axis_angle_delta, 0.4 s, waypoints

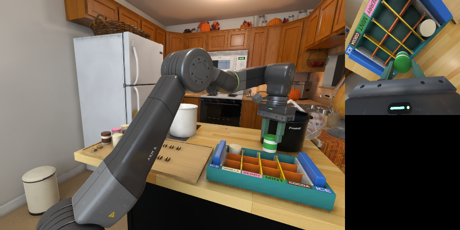R 706 -62 130, 0 0 -100, 24 97 0, 46. Base. Camera 66 -331 337, 56 80 -22, 82 -57 2

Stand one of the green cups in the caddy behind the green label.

position: 0.0 0.0 -5.2; gripper: 4.3
base: 0.0 0.0 0.0
